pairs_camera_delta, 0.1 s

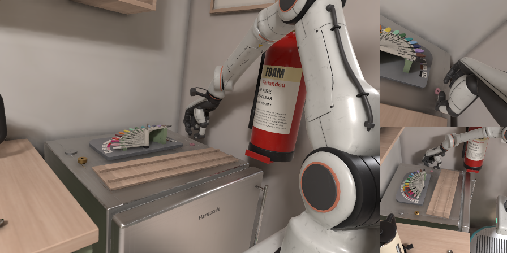R 13 45 1038, -11 96 24, -46 -26 85, 16, tips 24 40 155, 24 93 157, 9 62 105, -14 57 94, -30 56 85. Base. Camera 321, 11 -97 -24

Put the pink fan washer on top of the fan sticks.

position x=-1 y=+6 z=+1 grip=+1 thumb thumb_x=+0 thumb_y=+0 thumb_z=+0 index index_x=+0 index_y=-1 index_z=+0 middle middle_x=+0 middle_y=+0 middle_z=+0 ring ring_x=+0 ring_y=+0 ring_z=+0 little little_x=+0 little_y=+0 little_z=+0 | base forward=+0 left=+0 turn_left=+0.0
